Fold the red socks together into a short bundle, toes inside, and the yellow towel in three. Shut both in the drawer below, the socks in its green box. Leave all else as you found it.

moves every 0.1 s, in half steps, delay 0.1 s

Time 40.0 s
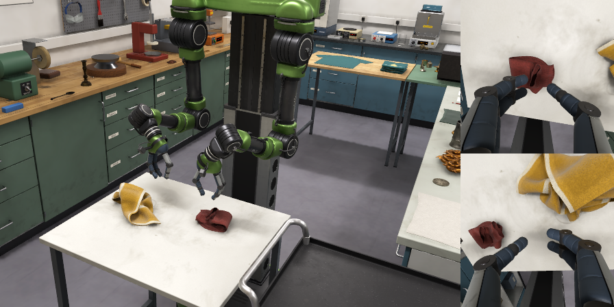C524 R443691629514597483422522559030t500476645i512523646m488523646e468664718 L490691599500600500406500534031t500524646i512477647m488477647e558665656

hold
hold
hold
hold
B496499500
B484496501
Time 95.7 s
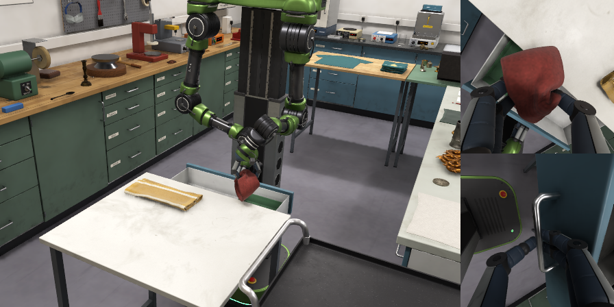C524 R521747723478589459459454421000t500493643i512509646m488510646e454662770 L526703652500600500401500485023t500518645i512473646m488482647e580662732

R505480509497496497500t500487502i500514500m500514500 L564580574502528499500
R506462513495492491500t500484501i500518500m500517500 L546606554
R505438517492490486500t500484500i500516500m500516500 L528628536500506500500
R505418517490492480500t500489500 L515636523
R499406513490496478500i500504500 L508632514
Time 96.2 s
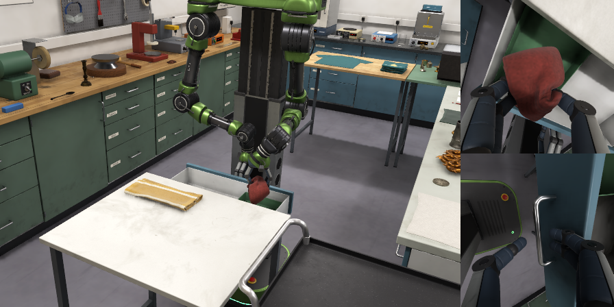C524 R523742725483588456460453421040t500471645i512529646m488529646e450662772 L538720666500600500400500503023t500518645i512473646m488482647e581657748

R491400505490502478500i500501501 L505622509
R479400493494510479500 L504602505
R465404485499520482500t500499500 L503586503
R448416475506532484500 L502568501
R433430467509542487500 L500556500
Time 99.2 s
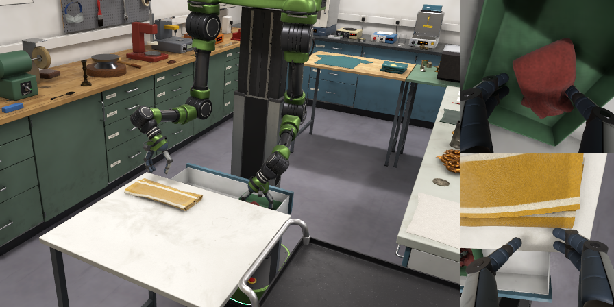C524 R431709675506599487408511539050t500466645i512533647m488533646e466664755 L539746668500600500400500504091t500555645i512447647m488447647e580658744

R413506453507508488500 L500358500
R425504460508506492500 L491356496
R439502467507506494500 L476360490t500495501i500503500m500504500
R461500480 L446382476501508502500t500487501i500510500m500512500
R481498491502502499500 L417410461502516506500t500488500i500510500
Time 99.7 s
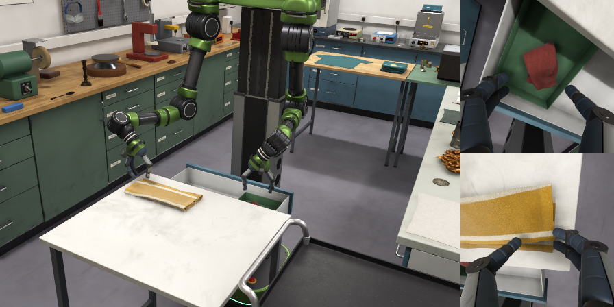C524 R414711666515598491412518544050t500466645i512533647m488533646e451660740 L538719668500600500400500503089t500554645i512447647m488448647e582656749

R495498497 L391446449503524510500t500489500i500511500m500512500
L378476442505526511500t500490500i500511500m500511500
L371496438505526511500t500495500i500510500m500505500
L367504437503524510500t500495500i500505500m500505500
L367506437503524510500t500497499i500502499
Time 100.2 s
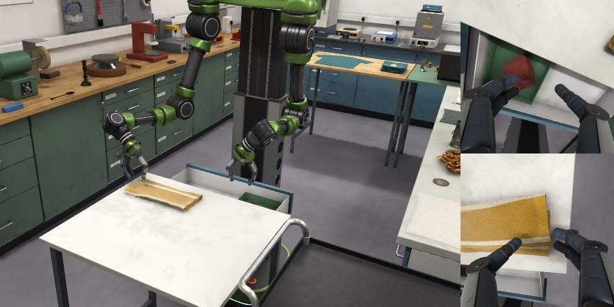C524 R411711665516598492412518545050t500466645i512533647m488533646e448659738 L517708658495600502402495517056t500537646i512464647m488464647e579663728

L367506437501524510500t500491498i500505499m500507499
L367506437501524512500t500499500i500502500m500501500
L369508437501524512500
L371508440503524512500i500499500
L381506444503522510500
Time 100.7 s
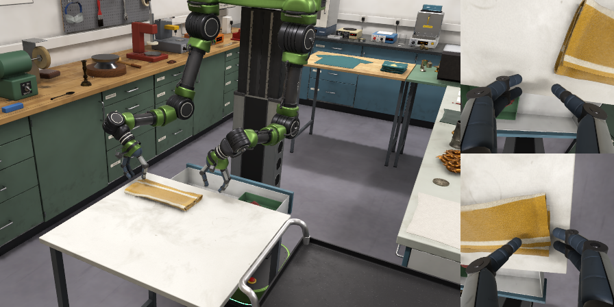C524 R411711665516598492412517545050t500466645i512533647m488533646e448659738 L490709645489599505407488534048t500532645i512468647m488468647e565664704

L402504454502518508500
L429502468500512506500
L460500482500508506500
L481498493
hold
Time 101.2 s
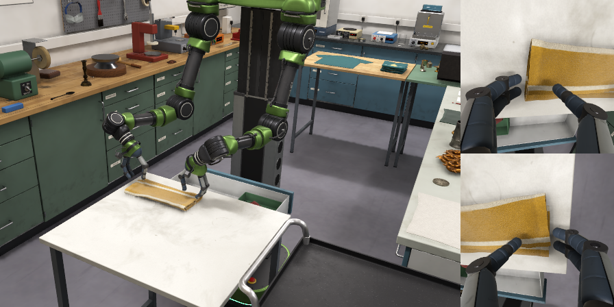C524 R411711665516598492412517545050t500466645i512533647m488533646e448659738 L471711636486599508412483544050t500534646i512467647m488467647e551660689

L500498500500500500500
hold
hold
L502500501
hold
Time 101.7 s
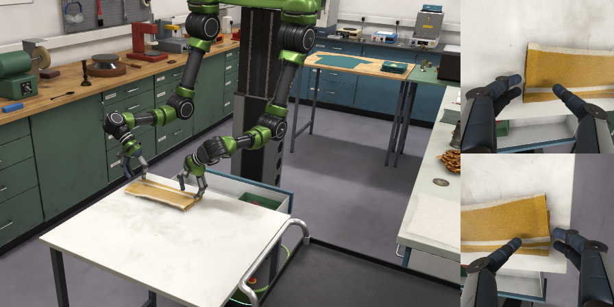C524 R411711665516598492412518545050t500466645i512533647m488533646e448659738 L470711635485599508412483545050t500534646i512467647m488467647e550660689

hold
R504498501 L504500501
L504500499
hold
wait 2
R498510494500496500500 L501510502500496500500
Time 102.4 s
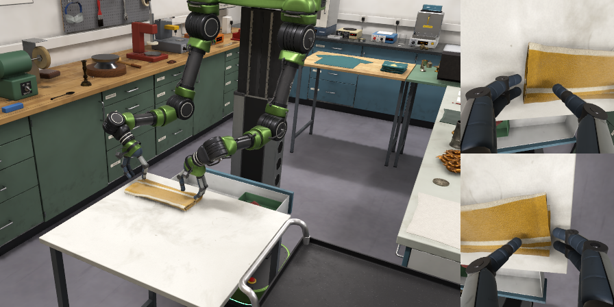C524 R411711665516598492412518545050t500466645i512533647m488533646e449659738 L470711635485599508412483545050t500534646i512467647m488467647e550660689

R497522488500494500500 L499522502500494500500
R496536487500494500500 L499536502500494500500
R497542490500496500500 L499544502
R498542494 L501544502
R501538498t500504500i500496500m500497501 L501538502t500496500i500504500m500505500
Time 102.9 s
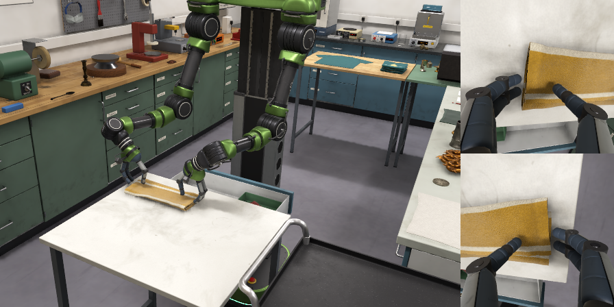C524 R411717663516598493411518542050t500466645i512533647m488533646e447658736 L469717635485599508411483542050t500534646i512467647m488467647e550660689

R504526499t500505500i500495500m500496501 L499526502t500495500i500505500
Ri500495500m500496500 Lt500495500i500505500m500505500
R506506500t500505500i500495500m500495500 L497504503t500494500i500505500m500506500
R508506500t500505500i500495500m500495500 L497504503t500494500i500505500
R508504500t500505500i500495500 L495504504t500494500i500505500m500505500
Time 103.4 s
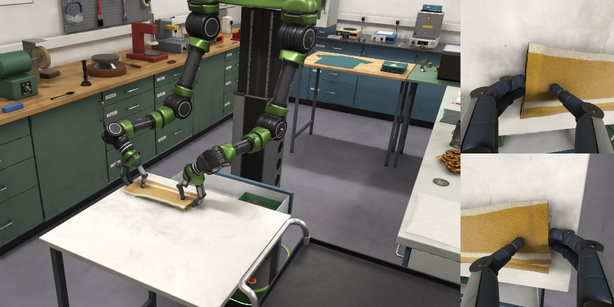C524 R411721662516598493411517542039t500471645i512527647m488528646e446657735 L469721635485599507411483542038t500528646i512473646m488474647e550659688

R508504500t500505500i500495500m500496500 L495504504t500494500i500505500m500505500
R508504500t500505500i500495500m500496500 Lt500494499i500505500m500505500
R508504500t500505500i500495500m500496500 L497504503t500493499i500505500m500505500
R508504500t500506500i500495500m500496501 L497504503t500498499i500505500m500505500
R508504500t500506500i500495500m500496501 L497504503i500505500m500505500
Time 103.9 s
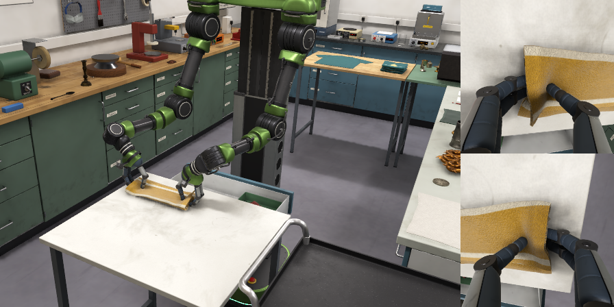C524 R412721662516598493411518542028t500476646i512520646m488522646e447657735 L467721636485598508411483542026t500523646i512480646m488480647e549659688

R508504500t500506499i500495500m500496500 L497504503i500505500m500505500
R508504500t500501499i500495500m500495500 L497504503i500505500m500505500
R508504500i500495500m500495500 L495504504t500501501i500505500m500505500
R508504500t500499500i500495500m500495500 L495504504i500505500m500505500
R508504500i500494500m500495500 L495504505i500505500m500505500
